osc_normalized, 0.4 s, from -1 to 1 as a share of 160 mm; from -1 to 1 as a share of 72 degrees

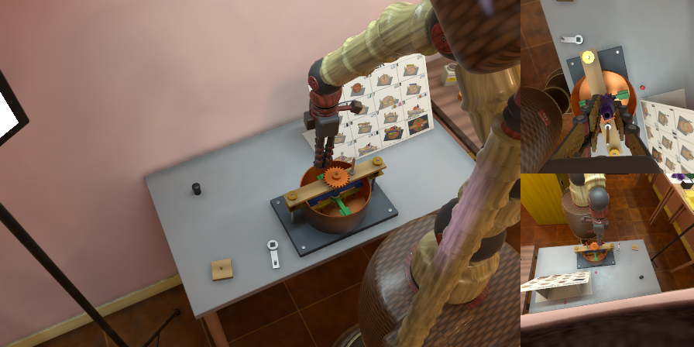R 462 3 1062, 1 1 -100, 92 -40 0, 23. Camera -149 565 2067, 52 -31 -79, -59 -81 -7

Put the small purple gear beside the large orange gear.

[-0.176, -0.348, 0.066, 0.000, -0.001, -0.095, 0.74]
